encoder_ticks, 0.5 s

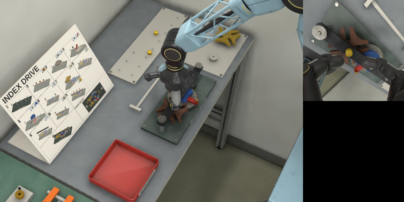R joints 10 23 13 118 -14 38 64, 626 -7 99, 4 -6 -100, 63 -77 7, 36, tips 0 -31 158, 30 124 157, 0 28 160, -30 125 157. Torso joints 496. Base. Camera 154 940 1371, 32 -54 -78, -86 -51 0
2166,2311,2200,3396,1886,2476,2773,36,0,-31,158,30,124,157,0,28,160,-30,125,157,496,0,0,2048

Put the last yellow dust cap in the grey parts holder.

2158,2311,2201,3404,1887,2471,2780,36,0,-31,158,30,124,158,0,28,160,-30,124,157,496,0,0,2048
